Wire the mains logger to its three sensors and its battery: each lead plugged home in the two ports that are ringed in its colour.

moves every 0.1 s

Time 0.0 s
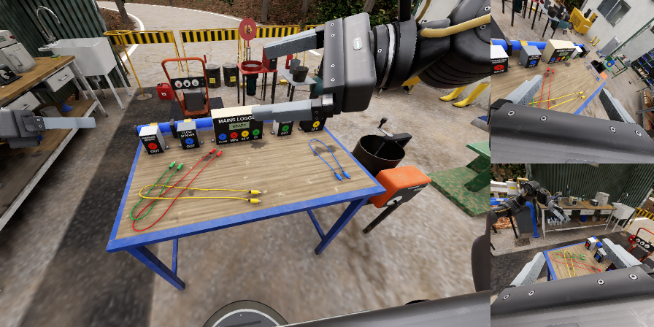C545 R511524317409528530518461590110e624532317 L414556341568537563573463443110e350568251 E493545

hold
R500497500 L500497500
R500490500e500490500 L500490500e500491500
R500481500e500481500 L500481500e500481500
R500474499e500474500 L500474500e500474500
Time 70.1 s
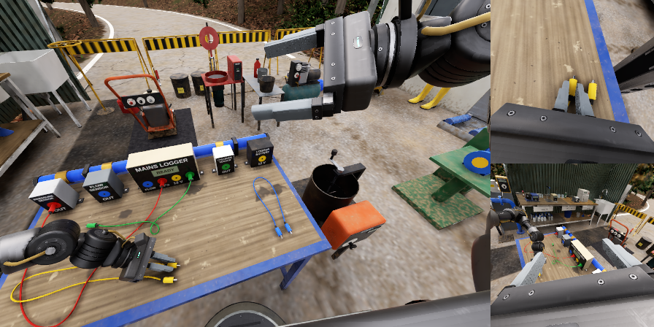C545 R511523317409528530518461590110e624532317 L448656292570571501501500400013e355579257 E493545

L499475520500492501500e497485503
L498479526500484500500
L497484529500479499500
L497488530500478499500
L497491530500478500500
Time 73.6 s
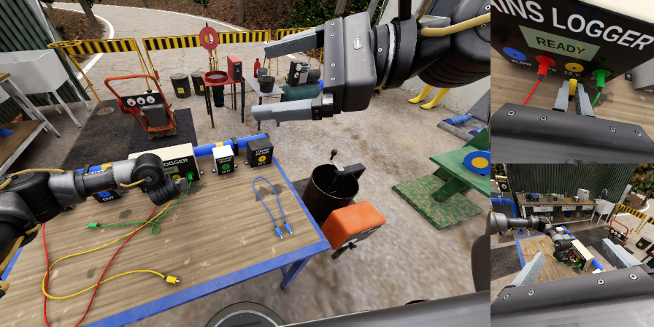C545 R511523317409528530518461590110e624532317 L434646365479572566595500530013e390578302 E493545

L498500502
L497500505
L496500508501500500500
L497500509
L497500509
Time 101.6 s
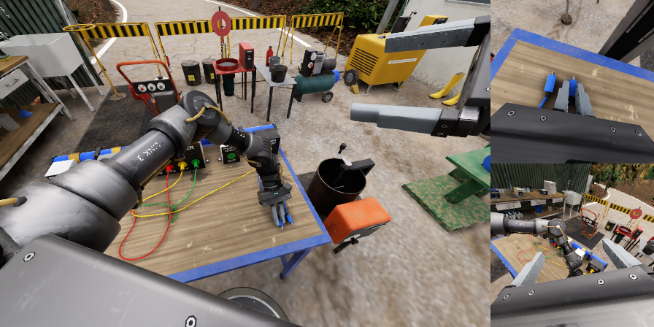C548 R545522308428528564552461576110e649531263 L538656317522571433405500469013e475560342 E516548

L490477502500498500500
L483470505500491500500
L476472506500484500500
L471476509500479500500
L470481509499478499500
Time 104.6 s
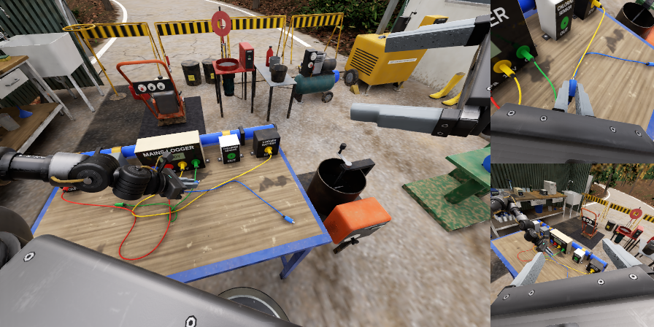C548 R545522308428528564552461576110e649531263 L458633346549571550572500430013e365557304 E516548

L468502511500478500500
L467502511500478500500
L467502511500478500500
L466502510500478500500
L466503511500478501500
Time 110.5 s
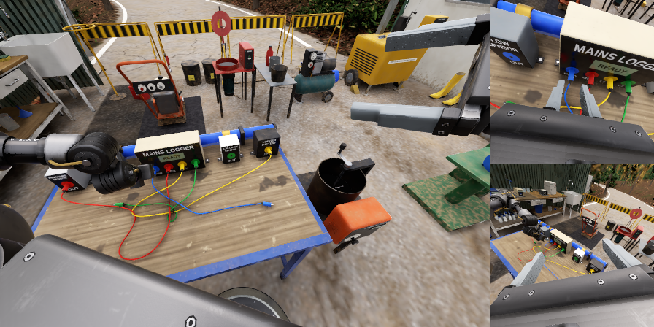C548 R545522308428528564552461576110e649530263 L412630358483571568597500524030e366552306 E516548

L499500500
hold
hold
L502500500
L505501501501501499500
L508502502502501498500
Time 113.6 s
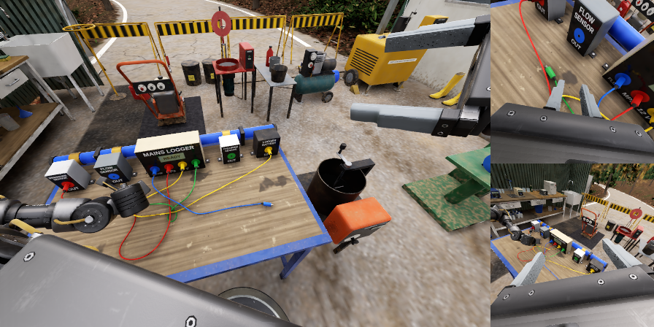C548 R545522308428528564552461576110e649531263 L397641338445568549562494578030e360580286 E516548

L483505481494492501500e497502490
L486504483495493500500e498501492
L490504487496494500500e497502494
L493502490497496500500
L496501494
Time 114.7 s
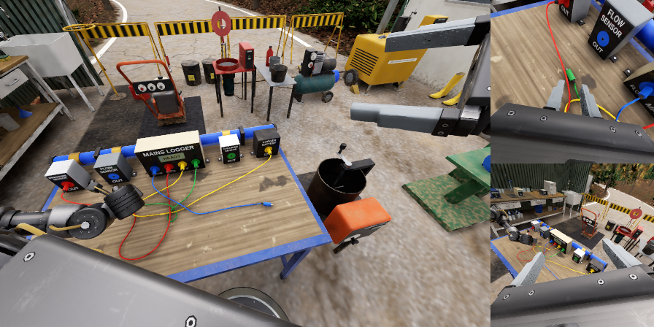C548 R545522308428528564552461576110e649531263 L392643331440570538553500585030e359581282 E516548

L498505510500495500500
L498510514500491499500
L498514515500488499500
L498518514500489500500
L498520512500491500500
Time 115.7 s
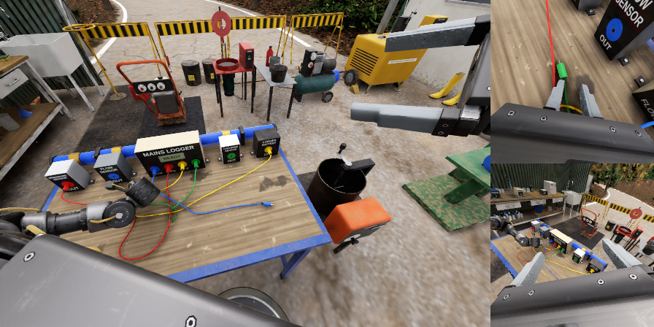C548 R545522308428528564552461576110e649531263 L390655339435571526537500593030e367597284 E516548

L493500494
L488499495
L485500496
L484500498
L485500498
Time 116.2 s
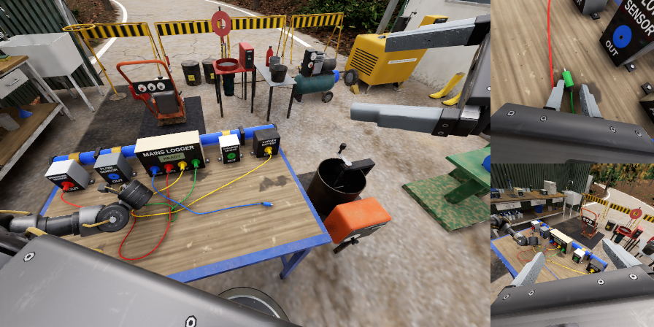C548 R545522308428528564552461576110e649531263 L385655337435571526537500593030e365595281 E516548

L488499499
L492500499
L496500500
hold
hold
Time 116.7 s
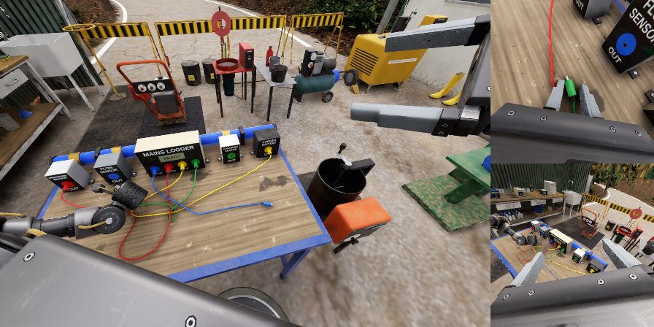C548 R545522308428528564552461576110e649531263 L381655337435571526537500593030e364594279 E516548

hold
L500500500500500500470
hold
hold
hold
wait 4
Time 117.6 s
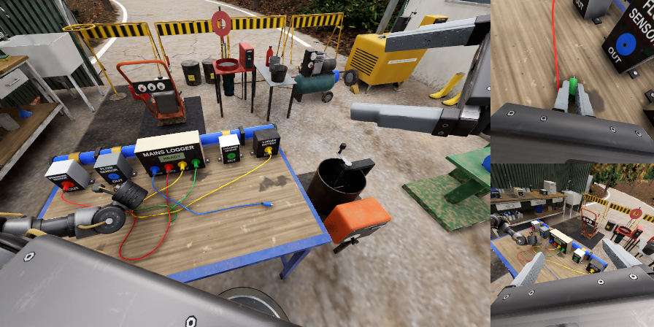C548 R545522308428528564552461576110e649531263 L381655337435571526537500593013e364594279 E516548

L504488501
L510476503500502500500
L520468507500509500500
L528470510500516500500
L535475513500520500500
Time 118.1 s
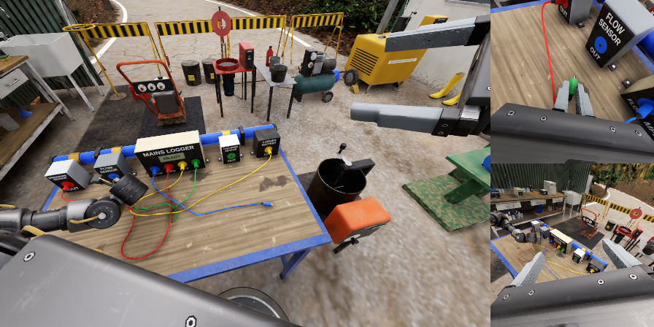C548 R545522308428528564552461576110e649531263 L389644340439571535549500587013e362589282 E516548

L538479515500522500500
L541484516500522500500
L544486516500522500500
L547488517500522500500
L552488518500522500500
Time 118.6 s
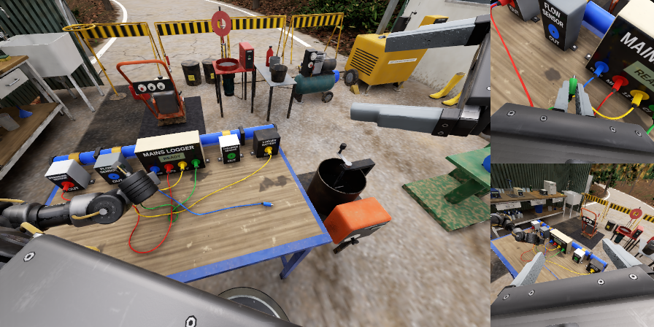C548 R545522308428528564552461576110e649531263 L410637348454571554577501564013e365591286 E516548

L556489519501522500500e521522518
L560491520501521499500e527526520
L562493522500518499500e534530524
L563495522500516499500
L563496522500513500500
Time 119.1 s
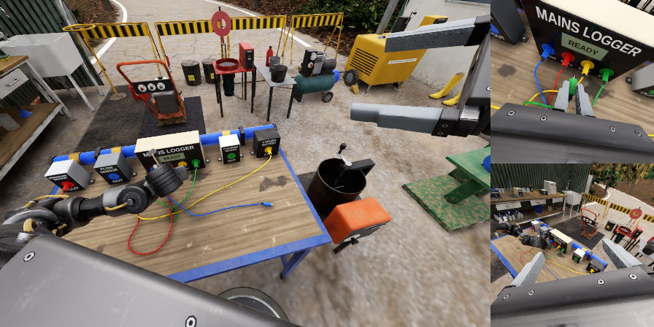C548 R545522308428528564552461576110e649531263 L439633358473571566593500537013e379605297 E516548

L563498521500511500500
L562500522500508500500
L561502522500507500500
L560504523500505499500
L560506523500504499500
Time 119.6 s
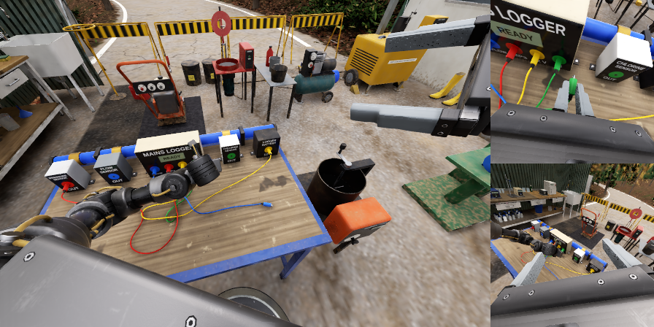C548 R545522308428528564552461576110e649531263 L468634369481571568596500526013e404615310 E516548

L559509525
L556512526500502500500
L547516525
L537519522
L522518517
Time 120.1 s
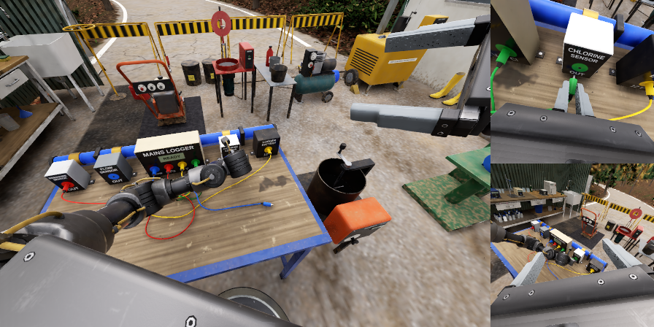C548 R545522308428528564553461576110e649531263 L491641380482571568597501524013e427617319 E516548

L510515512
L502509507
L500505503
hold
hold
hold
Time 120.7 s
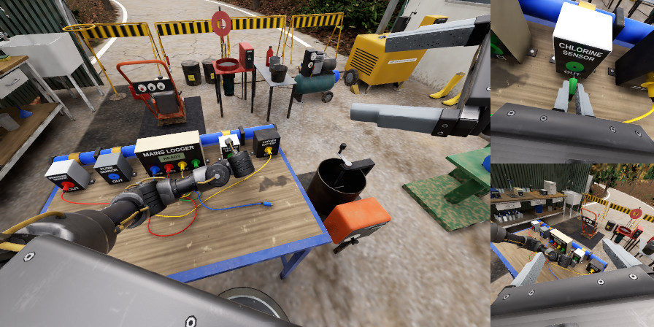C548 R545522308428528564552461576110e649531263 L493645383483571569597500524013e430617319 E516548

hold
L499500502500501499500
L498499504499501499500
L497499506498502499500
L497499508
L497500508
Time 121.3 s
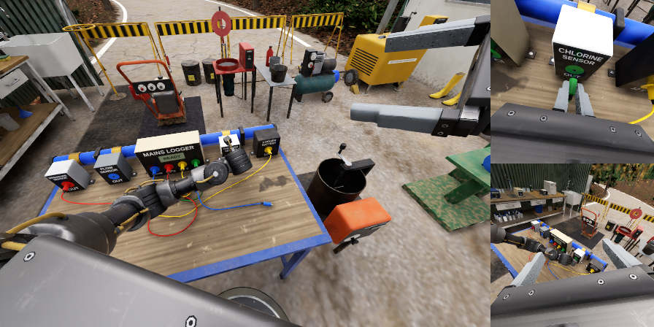C548 R545522308428528564552461576110e649531263 L492644385485572567598500522013e430619317 E516548

L497500509500500500500
L498500509
L498500509
L498499509
L498499510
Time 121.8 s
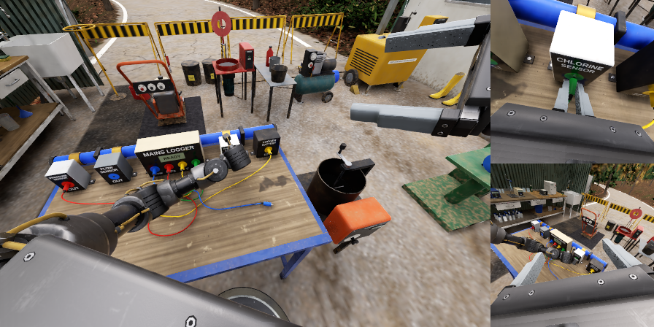C548 R545522308428528564552461576110e649531264 L491645389485573567598500522013e431620317 E516548

L498499511
L497499511
L498500509
hold
hold
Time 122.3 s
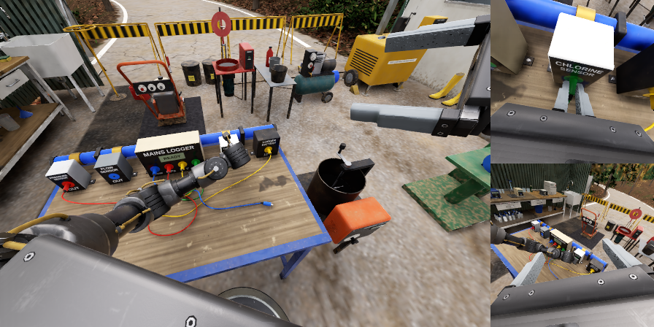C548 R545522308428528564552461576110e649531264 L490645390485573566598500522013e432620318 E516548

hold
L499499504
L500499501
L500499499
L501499498
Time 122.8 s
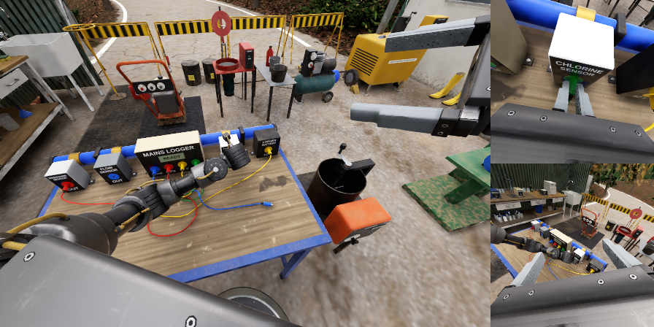C548 R545522308428528564552461576110e649531263 L491645389485573567598500522013e431620317 E516548

L501499497
hold
hold
L500499499
L500499499500500500500
hold
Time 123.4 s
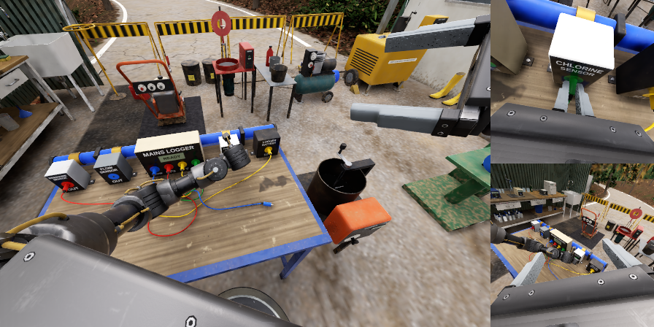C548 R545522308428528564552461576110e649531263 L491645389485572567598500522013e431619317 E516548

hold
L500500500
hold
hold
hold
L500500500500500500520
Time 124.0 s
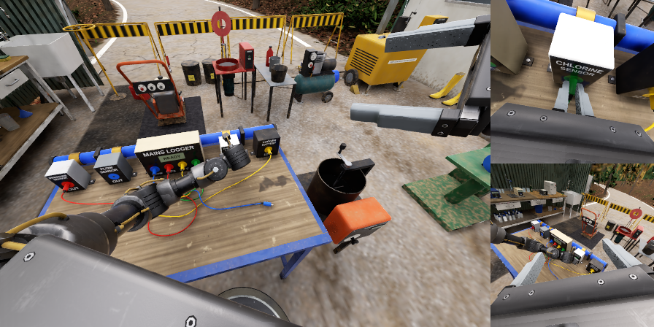C548 R545522308428528564552461576110e649531263 L491645389485572568597500522013e431619318 E516548

hold
hold
hold
hold
hold
L505489493501503500500
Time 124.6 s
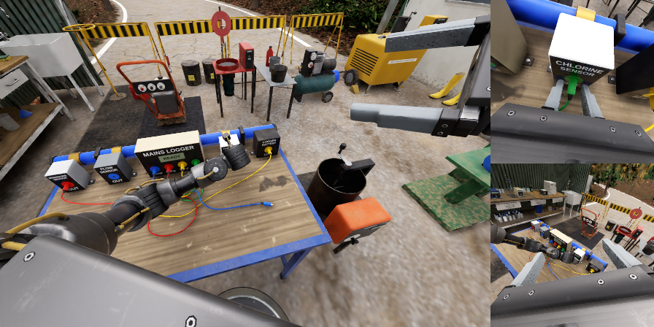C548 R545522308428528564552461576110e649531263 L491645389485572568598500522033e431619317 E516548

L512478487502506500500
L521470489506511500500
L527470496508515501500
L530473502510518501500
L530476504510519501500
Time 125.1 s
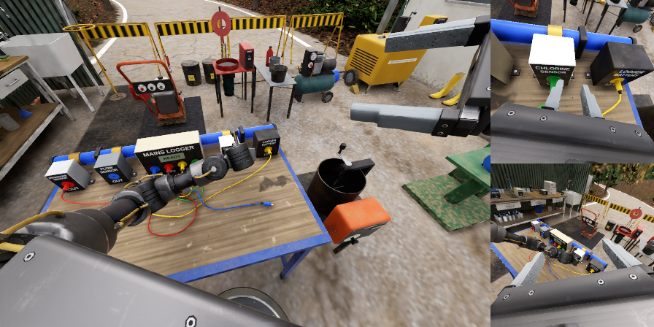C548 R545522308428528564552461576110e649531263 L502631387500564577600499500033e430616321 E516548

L529480504509520501500
L529483502508520501500
L529486499508520501500
L528487497508520501500
L526489496507521502500e497503497
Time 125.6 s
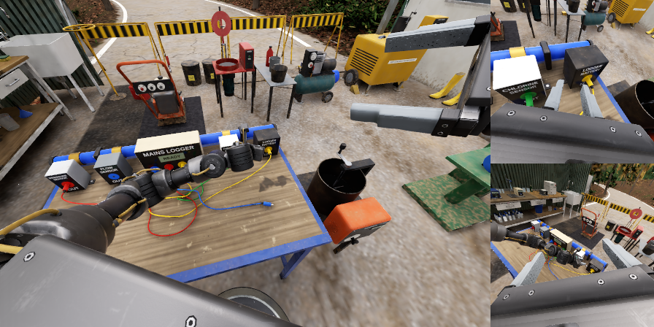C548 R545522308428528564552461576110e649531263 L516624387526553581594504468033e429612324 E516548

L525492493506521502500e499508492
L524495490505521502500e499509492
L523496488505522502500
L520499486504522503500
L517501483503522503500
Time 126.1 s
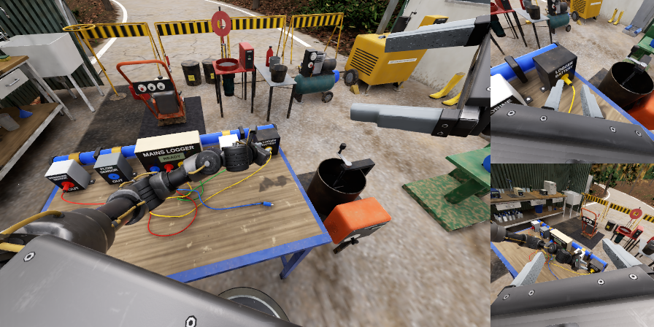C548 R545522308428528564552461576110e649531263 L527622381551548571577512437033e428615321 E516548

L514504481502521504500
L512506479502521504500
L509508477501521504500
L506510475500522505500
L502511473499522505500
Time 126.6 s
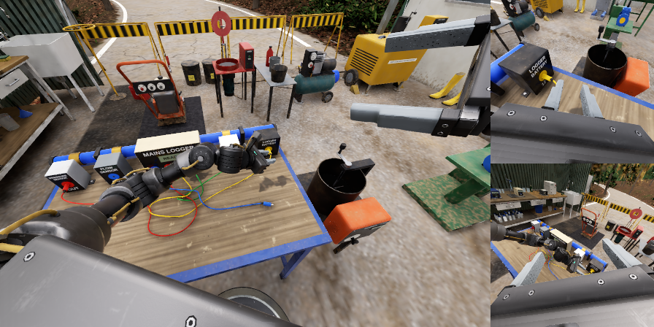C548 R545522308428528564552461576110e649531263 L531625371569551551549518415033e424612322 E516548

L498513472498522506500
L494515471496521506500
L490516470496521506500
L486516468495520506500
L482517467494520507500
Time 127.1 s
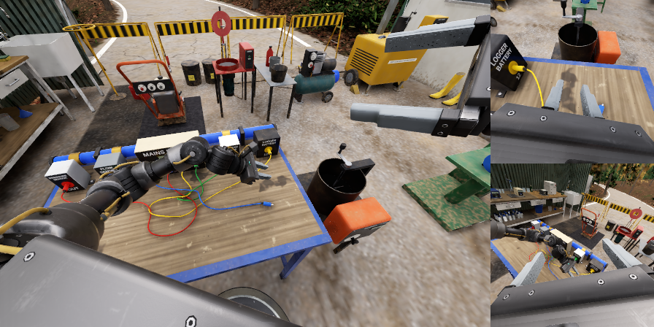C548 R545522308428528564552461576110e649531263 L527633356576561523516516403033e417607324 E516548

L479517466492519507500
L476517466492519507500
L477516468492517507500
L480514472492514506500
L487512479494510505500
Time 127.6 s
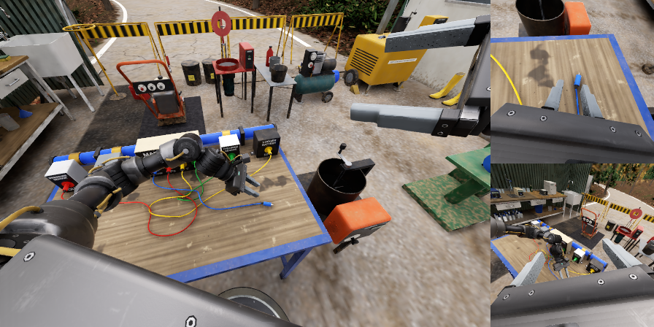C548 R545522308428528564552461576110e649531263 L517640341572570494488503401033e411602326 E516548

L493511485495507504500
L499508492
L501505496
hold
hold
hold
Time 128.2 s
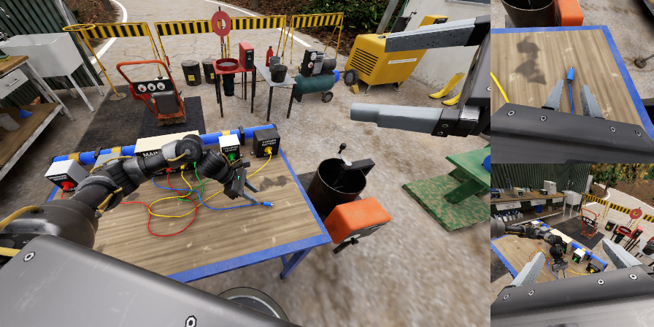C548 R545522308428528564552461576110e649531263 L516643338569571488484500401033e411602326 E516548

L505505500
L510511499
L517518498500501499500
L520521498
L520521498
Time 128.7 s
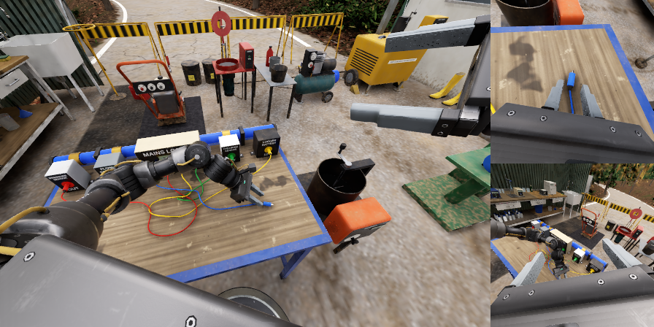C548 R545522308428528564552461576110e649531263 L523650337570571488483500402033e416606325 E516548

L518519497
L514514497
L510510498
L505505499
L502502500
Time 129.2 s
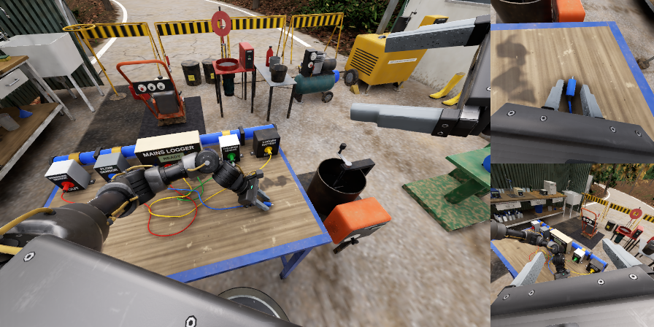C548 R545522308428528564552461576110e649531263 L528655336570571488483500402033e422609324 E516548

hold
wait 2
L500499500500500500467
hold
hold
L500500500
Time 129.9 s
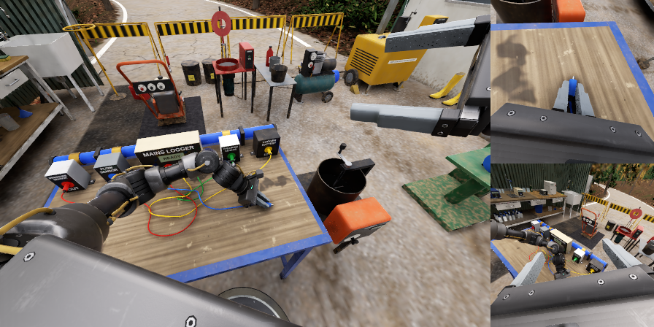C548 R545522308428528564552461576110e649531263 L528655337570571488483500402014e422609324 E516548

hold
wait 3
L494490500
L485479500500498500500
L468472502500492500500
L453474502500486500500
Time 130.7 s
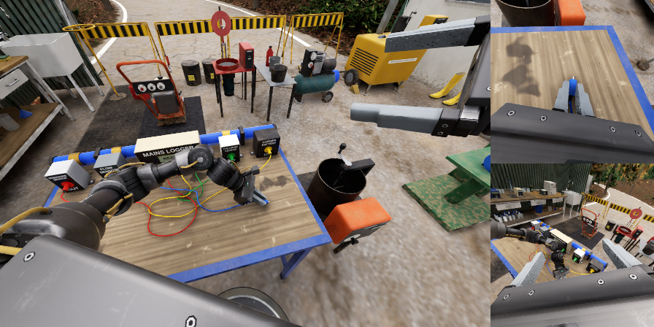C548 R545522308428528564552461576110e649531263 L522649337570571491487500401013e416607324 E516548

L443478504500481499500
L440482504500479499500
L441487505500479500500
L442490505500479500500
L444492505500479500500
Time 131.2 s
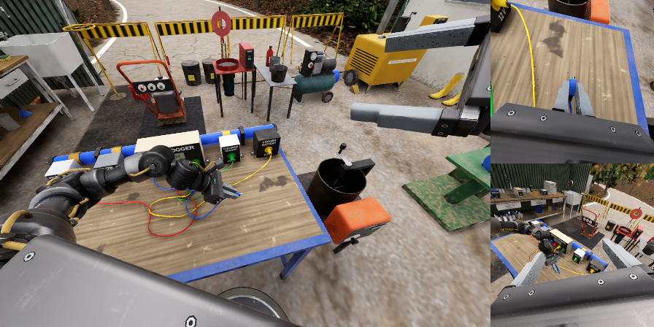C548 R545522308428528564552461576110e649531263 L495641339569570515520501402013e388599312 E516548

L445493505500478500500
L445494505500478500500
L446495505500478500500
L447496505500478500500
L447497505500478500500
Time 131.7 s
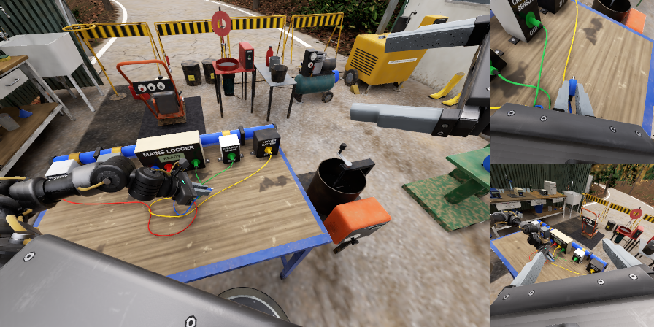C548 R545522308428528564552461576110e649531263 L468638342560571538554500416013e367585296 E516548

L447498505500479500500
L447498505500479500500
L446498505500478500500
L446499505501478500500
L446499505501478500500
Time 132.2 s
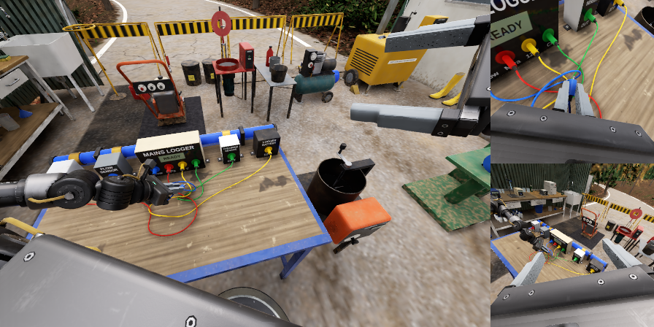C548 R545522308428528564552461576110e649531263 L442637344542571557580500440013e356563285 E516548

L446499505501478500500
L444500505500478500500
L443501505500478500500
L442502505500478500500
L442502505500478501500
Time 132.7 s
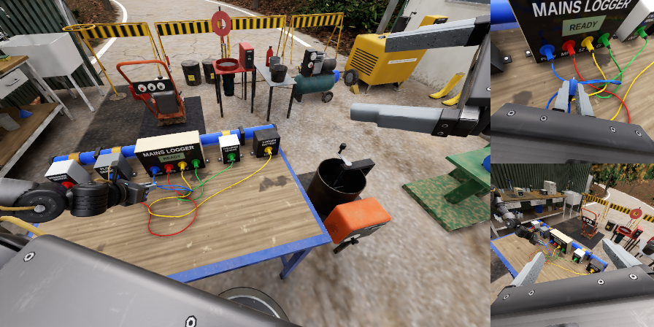C548 R545522308428528564552461576110e649531263 L416637346520570568596500472013e355544285 E516548

L441503505500478501500
L439504506500478500500
L436506507500478500500
L437507508500478500500
L443509508500481501500
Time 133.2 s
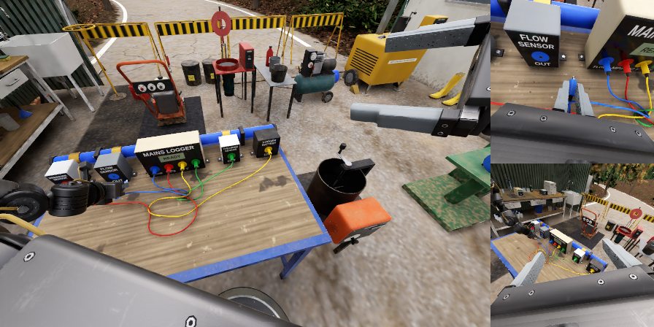C548 R545522308428528564552461576110e649531263 L386640349495571571600499508013e356536285 E516548

L452510509500484501500
L467511509500490501500
L480509508500495500500
L491506505500498500500
L497503503
